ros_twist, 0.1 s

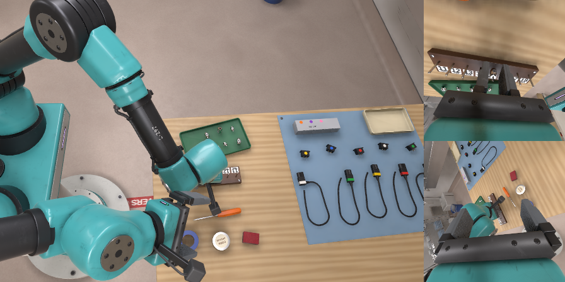R 554 -254 304, 70 21 -69, -25 -82 -51, 94. L 597 -82 44, 1 7 -100, -100 -5 -1, 22. Camera 530 -365 891, 11 43 -89, 99 -7 9

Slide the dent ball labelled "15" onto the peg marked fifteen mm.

right_twist: {linear: {x: 0.000, y: 0.000, z: 0.000}, angular: {x: 0.00, y: 0.00, z: 0.00}}
right_gripper: {position: 0.094}
left_twist: {linear: {x: 0.000, y: 0.013, z: 0.135}, angular: {x: -0.18, y: 0.01, z: 0.00}}
left_gripper: {position: 0.022}
